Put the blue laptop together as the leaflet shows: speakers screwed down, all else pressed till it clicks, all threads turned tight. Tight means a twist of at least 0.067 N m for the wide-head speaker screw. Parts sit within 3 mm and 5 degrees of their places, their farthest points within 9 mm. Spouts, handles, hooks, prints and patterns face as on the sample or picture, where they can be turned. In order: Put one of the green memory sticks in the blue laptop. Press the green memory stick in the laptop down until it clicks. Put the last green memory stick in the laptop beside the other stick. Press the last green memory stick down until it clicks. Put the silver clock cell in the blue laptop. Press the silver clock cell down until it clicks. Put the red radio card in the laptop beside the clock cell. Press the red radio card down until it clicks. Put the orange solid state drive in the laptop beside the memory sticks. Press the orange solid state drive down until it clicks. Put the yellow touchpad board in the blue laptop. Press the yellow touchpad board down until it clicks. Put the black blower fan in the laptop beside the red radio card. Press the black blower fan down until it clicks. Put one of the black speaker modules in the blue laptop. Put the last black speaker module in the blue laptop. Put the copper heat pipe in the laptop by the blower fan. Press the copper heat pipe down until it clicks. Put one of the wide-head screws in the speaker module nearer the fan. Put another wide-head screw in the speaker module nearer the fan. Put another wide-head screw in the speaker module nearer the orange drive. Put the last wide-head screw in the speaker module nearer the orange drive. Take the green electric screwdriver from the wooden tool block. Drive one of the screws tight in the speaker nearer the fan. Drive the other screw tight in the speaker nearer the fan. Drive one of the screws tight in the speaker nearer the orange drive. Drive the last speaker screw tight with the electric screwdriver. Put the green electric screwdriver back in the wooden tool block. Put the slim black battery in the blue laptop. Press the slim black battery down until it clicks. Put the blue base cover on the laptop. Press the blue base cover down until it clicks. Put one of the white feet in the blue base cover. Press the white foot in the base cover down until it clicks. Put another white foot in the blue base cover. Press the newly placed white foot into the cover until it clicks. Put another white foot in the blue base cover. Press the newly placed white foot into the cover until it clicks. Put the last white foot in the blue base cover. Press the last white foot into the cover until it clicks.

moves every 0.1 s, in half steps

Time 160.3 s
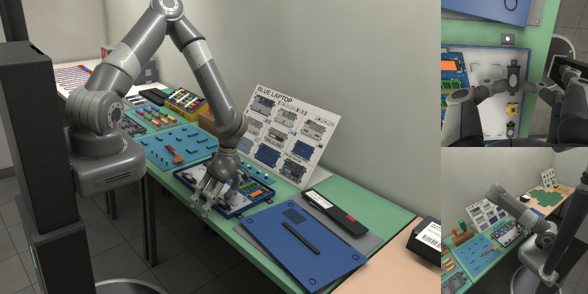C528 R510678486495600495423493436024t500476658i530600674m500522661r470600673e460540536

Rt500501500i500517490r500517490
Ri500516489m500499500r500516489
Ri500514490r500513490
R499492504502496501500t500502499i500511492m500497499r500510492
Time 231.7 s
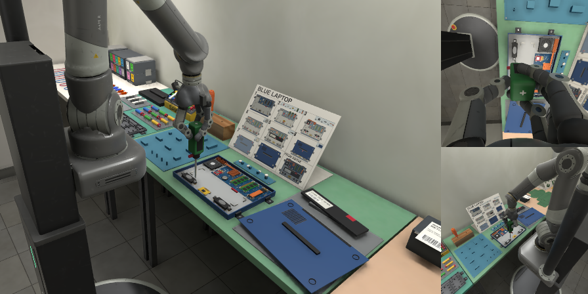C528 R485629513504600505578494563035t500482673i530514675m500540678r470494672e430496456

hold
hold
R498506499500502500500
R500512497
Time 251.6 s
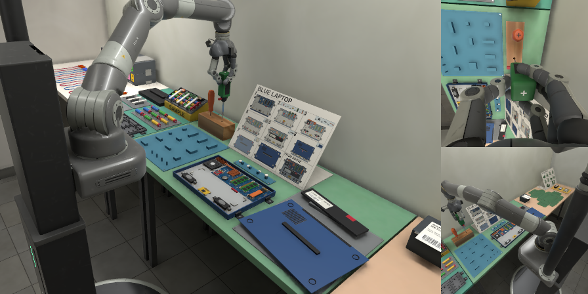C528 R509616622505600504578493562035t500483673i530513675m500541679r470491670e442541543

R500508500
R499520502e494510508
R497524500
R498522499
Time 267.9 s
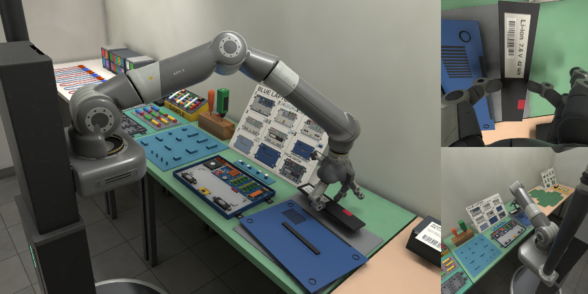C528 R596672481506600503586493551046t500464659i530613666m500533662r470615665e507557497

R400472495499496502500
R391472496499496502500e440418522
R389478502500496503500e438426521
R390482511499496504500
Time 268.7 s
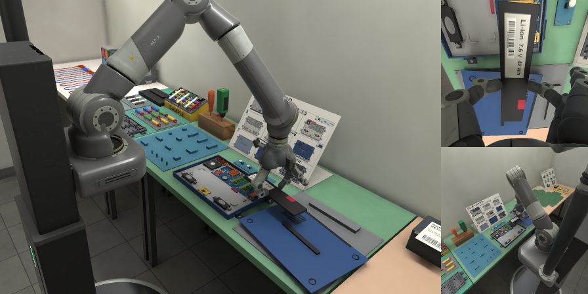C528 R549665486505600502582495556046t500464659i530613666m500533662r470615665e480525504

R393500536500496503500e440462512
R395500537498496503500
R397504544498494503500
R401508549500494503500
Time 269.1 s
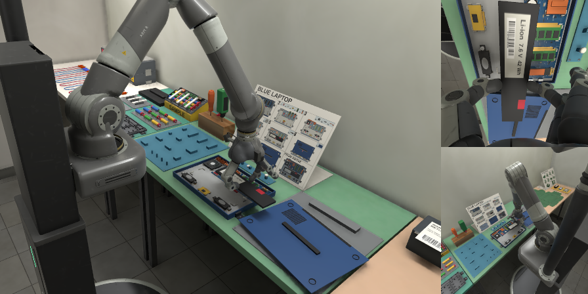C528 R526666495504600502580496560046t500464659i530613666m500533662r470615665e466516506

R413518559500494503500
R428530570498494503500
R446536569498494503500
R463534557e492520537
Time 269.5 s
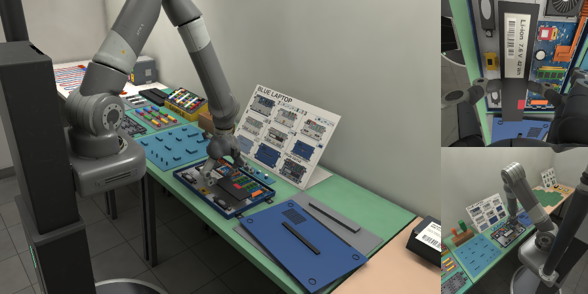C528 R509672509502600501577497563046t500464659i530613666m500533662r470615665e459516512

R480530532e503520525
R492524514e514516511
R499514504e514508501
Re507502498
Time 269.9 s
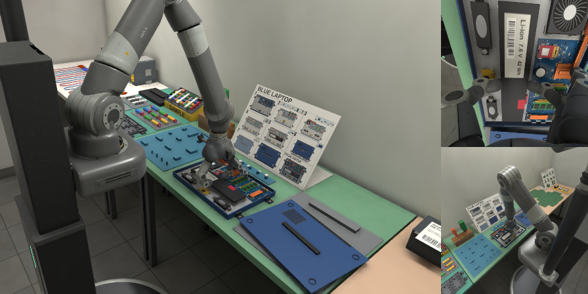C528 R507677514502600501577498563046t500464659i530613666m500533662r470615665e461520516

hold
hold
Ri500506496r500503498
hold
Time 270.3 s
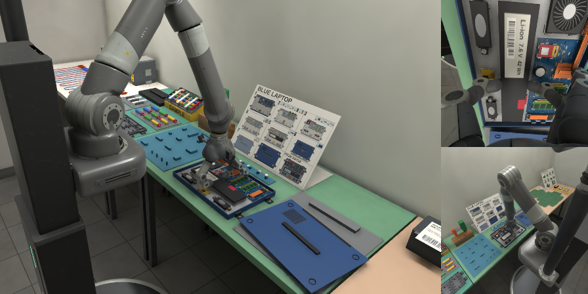C528 R507677513502600502577498563046t500464659i530617664m500533662r470616665e461520516

Ri500506495
Ri500502498r500502498
Ri500503498r500502498
Ri500506495r500503498
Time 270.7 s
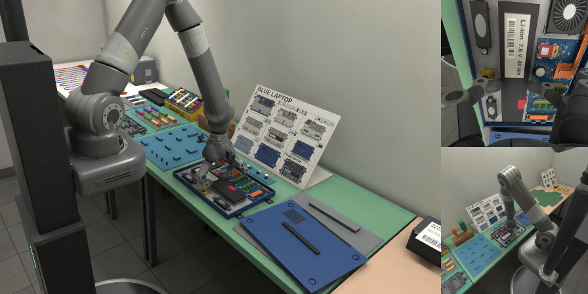C528 R507677513502600502577498563046t500464659i530621660m500533662r470618662e461520516

Rr500505496
hold
hold
R498504499500498500500
R497508500
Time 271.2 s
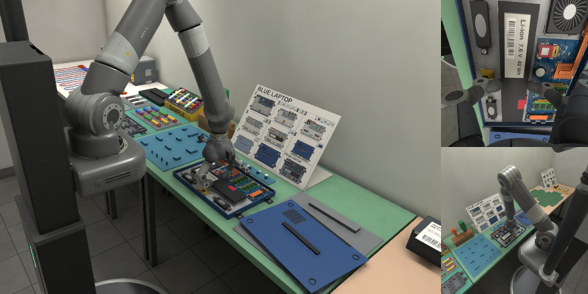C528 R506678513502600502577497564046t500464659i530625656m500533662r470623659e461520516

R499510502
R500508500
hold
hold
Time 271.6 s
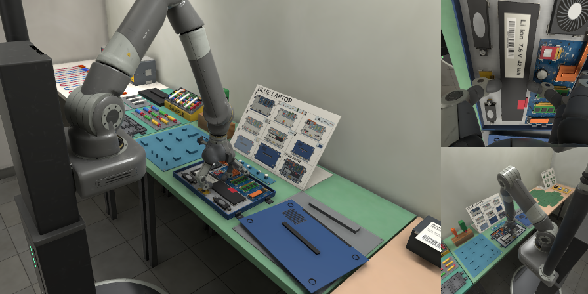C528 R506679514502600501577498564046t500464659i530625656m500533661r470623659e463521516

hold
R500500500t500503499i500501499m500496498r500501499
Rt500499500i500499500m500499500r500499500
Rt500499501i500499500m500501501r500500501
Ri500501499
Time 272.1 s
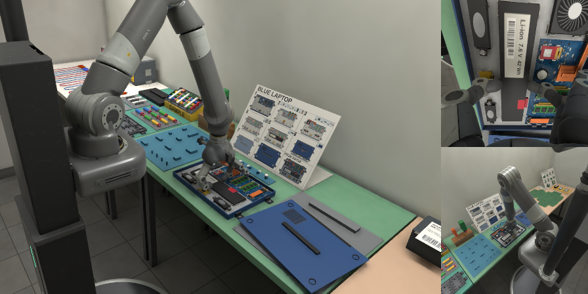C528 R506679514502600502577498564046t500464660i530622660m500533662r470622659e463521516

R500498500
R500496500t500499501i500504496m500501501r500501499
R500492500m500502500
R500490500t500499500i500503497m500502500r500502498
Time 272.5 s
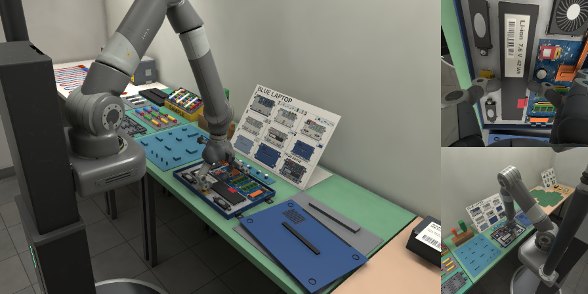C528 R506678514502600502577497564049t500463661i530621660m500535663r470623658e462520516

R500492500i500505496
hold
Ri500503497
hold
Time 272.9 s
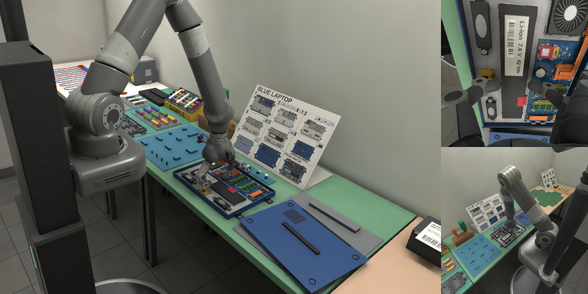C528 R506677514502600502577498564051t500462661i530625657m500536663r470625657e461520515

hold
R509498507501498498500
R521498516502498497500
R527498521502500497500
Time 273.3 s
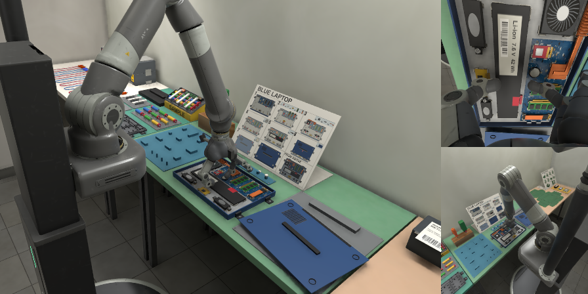C528 R509677515503600502576496565051t500462660i530625656m500536663r470625657e462520516

R528500522502500497500
R524504518502500497500
R514508511
R506508505501500498500
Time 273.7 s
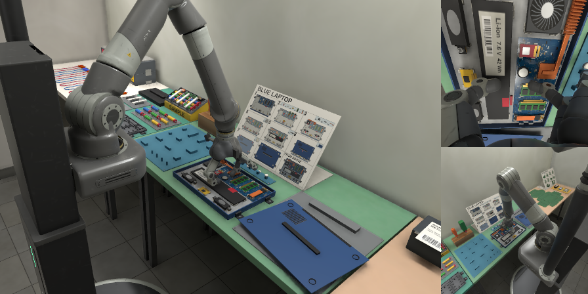C528 R514678519505600504576494564051t500462660i530625656m500536663r470625657e463522517

R502508501
R500510500e507506501
R500514500t500499501e509508502
R502516501t500498502e513508500
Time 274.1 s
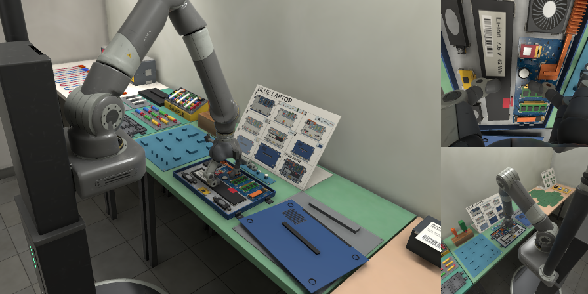C528 R513679519505600504576494564050t500463658i530625656m500536663r470625657e464523518

R503518502t500498503e517508498
R503520502t500498504e518510496
R503524502t500497505e521510496
R503528502t500497506e526510492
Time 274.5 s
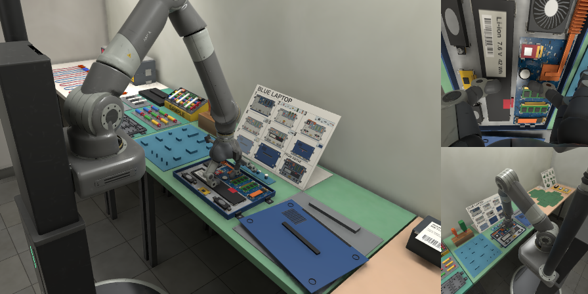C528 R513680519503600502577496564050t500463656i530625656m500536663r470625657e464524519

R505530504t500496507e530510488
R505530504t500496508e529508485
R505530504506498495500t500495509e532506482
Re534504479
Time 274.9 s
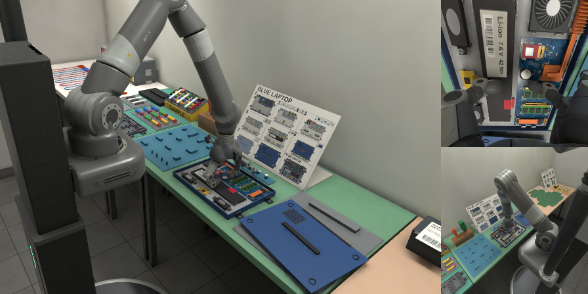C528 R513680519502600502577497564048t500465655i530625656m500536663r470625657e464525521

Rt500494509
Rt500493509
R507532508
R507534508
Rt500492509
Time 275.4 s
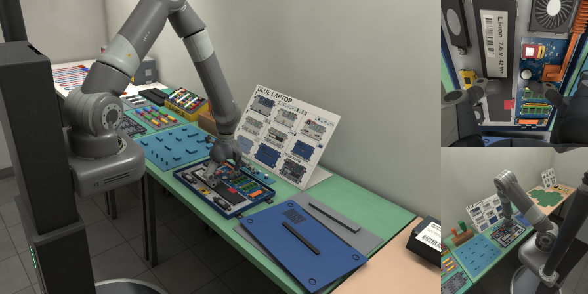C528 R513680519502600501577498564048t500465655i530625656m500536663r470625657e463526521

R508534506
hold
Rt500492509
R507532508
R505518506t500491509
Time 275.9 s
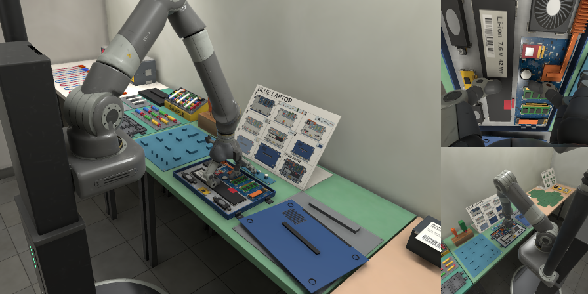C528 R513680519502600501577498564049t500464655i530625656m500536663r470625657e463526521

R506500505
R505476504
R502458501
R500454500t500499500
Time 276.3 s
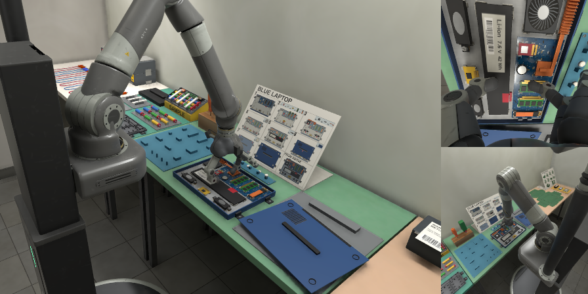C528 R514674519504600504576494565056t500456664i530625656m500536663r470625657e460521517

R497468500t500504497
R500486500t500505497
hold
hold
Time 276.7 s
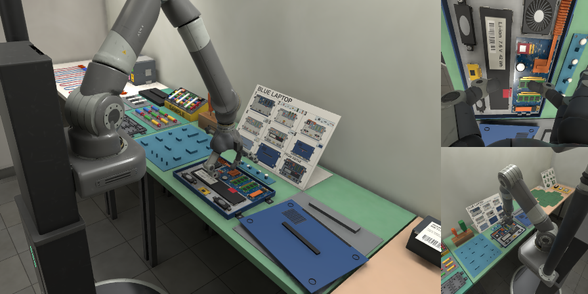C528 R514671519505600505576493565052t500461661i530625656m500536663r470625657e458518515

hold
hold
R511502486t500502498m500496498
R526502467500502500500t500511497m500488498
R544502443500504500500
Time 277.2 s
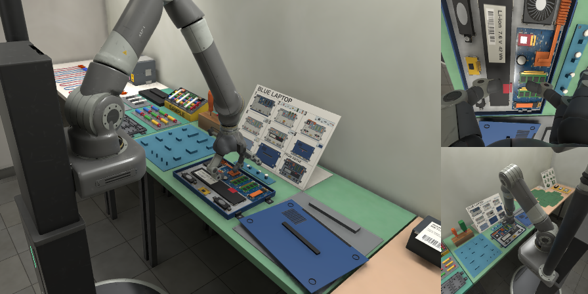C528 R518671515505600505577493564039t500467658i530625656m500529661r470625657e460518514

R557500423499504502500t500509499m500490499
R565500414499506502500t500506500m500494499e552514475
R568502409500506500500t500506500m500494499e554518473
R568502409500504500500t500503500m500495500
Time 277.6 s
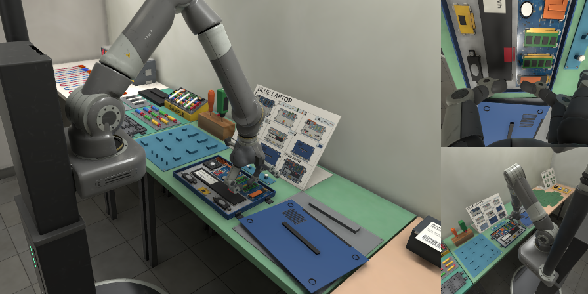C528 R532671495504600504579494561022t500475658i530625656m500520660r470625657e472521507

R568500409499506502500t500503500
R568500409499506502500t500503500
R568502409498506499500t500504500
R568502409498506499500t500503498i500498502m500494497r500498502
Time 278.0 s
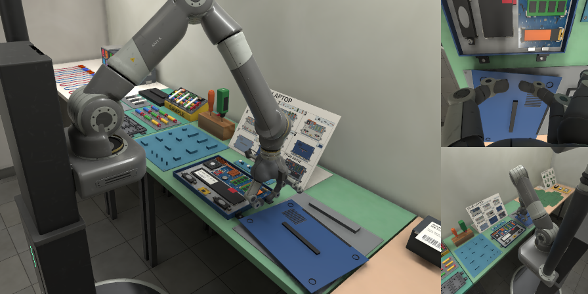C528 R545671478503600503581495558017t500478658i530625656m500518660r470625657e484526499

R568500409t500502500i500500501m500500499r500501500e553532465
R567500410500504500500t500501500m500501500
R566502412500506500500
R559502421498506499500
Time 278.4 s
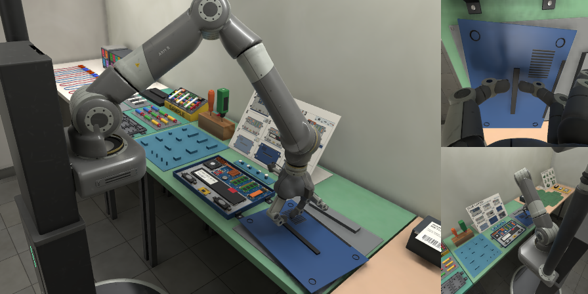C528 R560671458503600503583496555015t500479658i530624658m500517659r470624657e496534490

R548500436498504499500i500501499
R534498456498502499500
R522500472498502499500
R510500487i500502498
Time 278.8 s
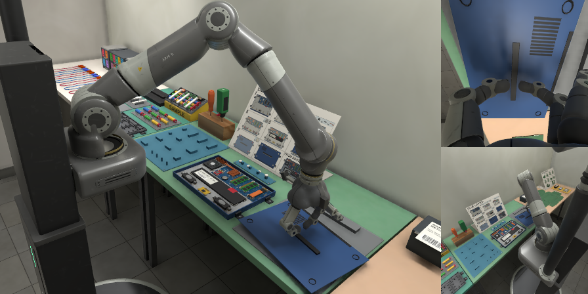C528 R569671446503600502585497553015t500479658i530623658m500517660r470624658e502539484

R502500497
hold
hold
R499516502
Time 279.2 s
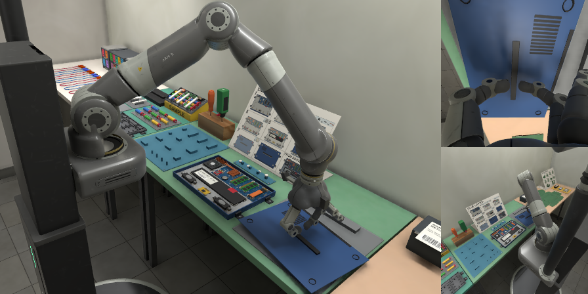C528 R569672446503600502585496553015t500479658i530623659m500517660r470624658e502539484

R499532502
R499534502e514524505
R500526503e511520506
R499514502
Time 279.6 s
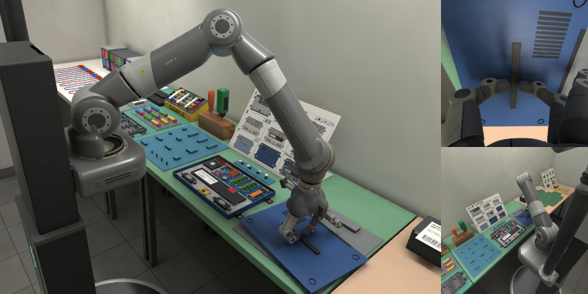C528 R569678447503600502585497553015t500479658i530623659m500517660r470624658e504543485

hold
hold
hold
Rt500504500i500502498m500497501
Rt500505500m500496501
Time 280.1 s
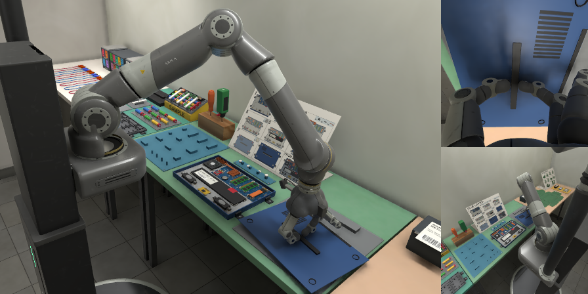C528 R569678446503600502585496553012t500481658i530622659m500516660r470624658e504543484

Rt500505500m500495500
Rt500504500m500495500
Rt500504500m500500499
Rt500501499m500496498
Rt500505496i500499500m500489493r500497502
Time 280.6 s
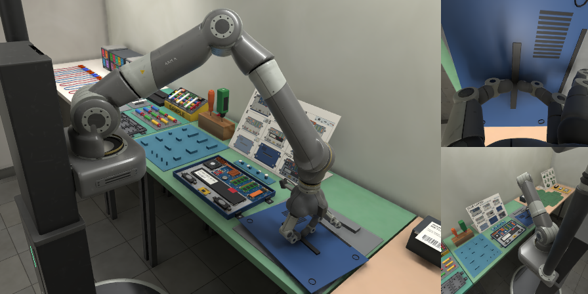C528 R569678446503600502585496553007t500485659i530622660m500514661r470624658e504543484

Rt500508494i500496504m500481489r500493506
Rt500510493i500493506m500480488r500491507
Rt500511493i500493505m500480488r500493505
Ri500493505r500495504
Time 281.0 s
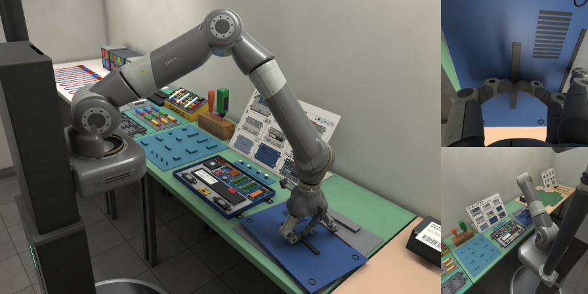C528 R569678447503600502585496553006t500484658i530614666m500514661r470611668e504543484

Ri500493505r500498501
Ri500493504
Ri500504496r500506496
R500502500i500508494r500508494
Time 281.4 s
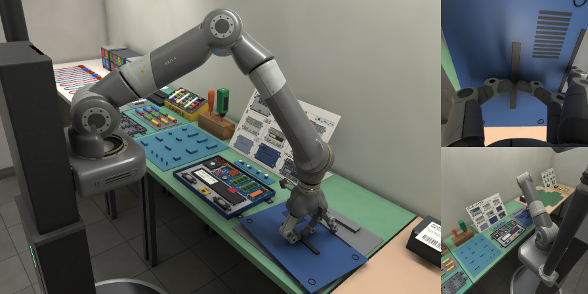C528 R569678447504600502585496553006t500484658i530610669m500513661r470611668e504543484

Ri500511492
Ri500510492
Ri500509492
Ri500507494
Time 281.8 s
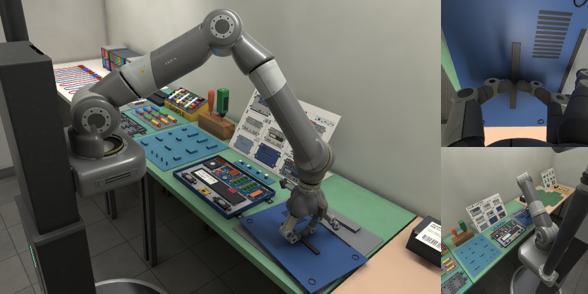C528 R569678446503600502585496553006t500484658i530622659m500513661r470618663e504543484

Rr500500501
hold
hold
hold
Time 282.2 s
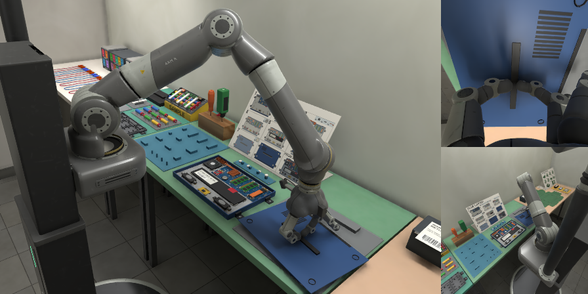C528 R569678446503600502585496553006t500484658i530627655m500513661r470616664e504543484

R500494500
R500486500
R500482500
R500484500
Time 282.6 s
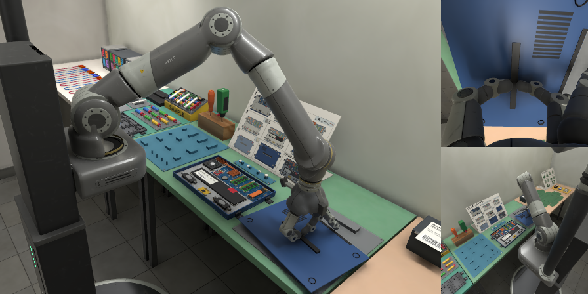C528 R568676446503600502585496553006t500484659i530627655m500513661r470615665e504542485

R502488501
hold
R500498500
hold
R499498502
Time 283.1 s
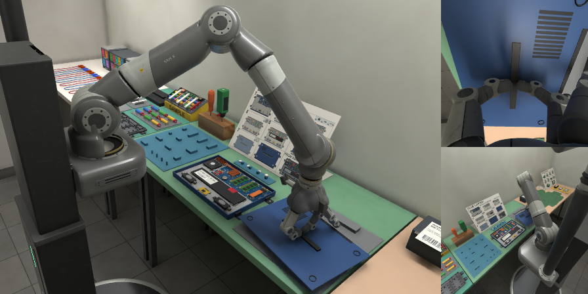C528 R569675447503600502585496553006t500484659i530627655m500513661r470615665e503541485

R493490509
R482482524
R460476548499498502500
R442474571499496502500
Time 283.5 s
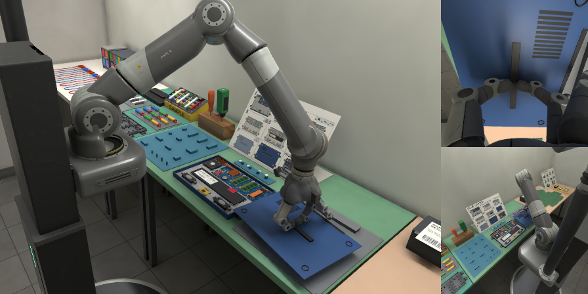C528 R563671454503600502584497554006t500484659i530627655m500513661r470615665e499536488

R430478587499494502500
R426482592499494502500e438460553
R428490593500496503500e441466553
R426494595500496503500e442470546
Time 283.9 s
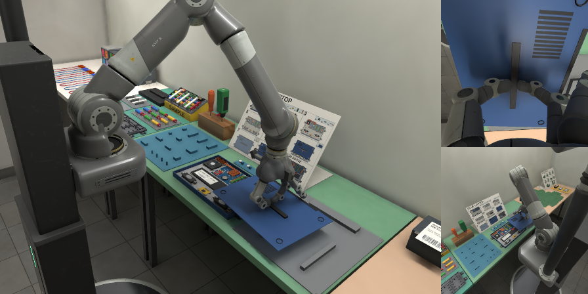C528 R546668475502600501582497557006t500484659i530627655m500513661r470615665e485527499

R426496592499494502500e441474543
R426498592499494502500e440478542
R426500592500496503500e441482540
R428500593500496503500
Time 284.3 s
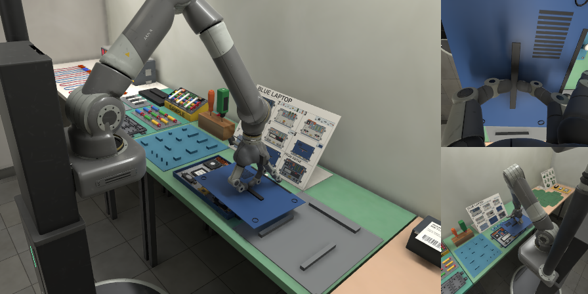C528 R530668495501600501580498560006t500484659i530627655m500513661r470615665e472521508

R426502592500494503500
R426504592500494503500
R435508581499496502500
R448512566499496502500
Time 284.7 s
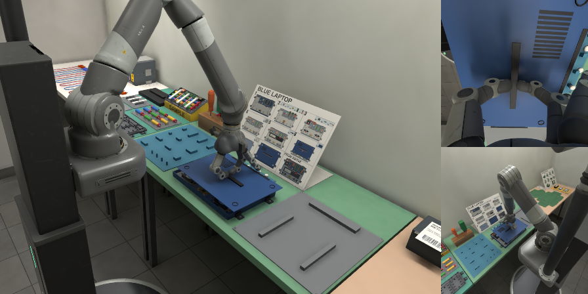C528 R516669512501600500578499563006t500484659i530627655m500513661r470615665e459519516

R468520541
R486524517
R498514503
hold
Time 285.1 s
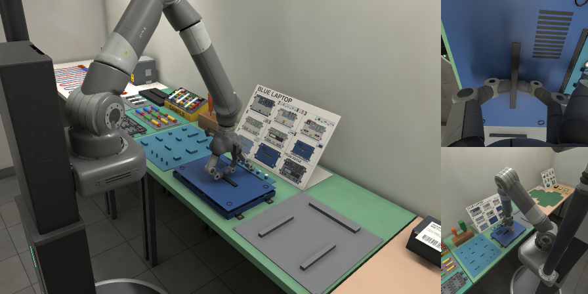C528 R512673518500600500577500564006t500484659i530627655m500513661r470615665e458521519

R501498498
hold
hold
hold
R499504502
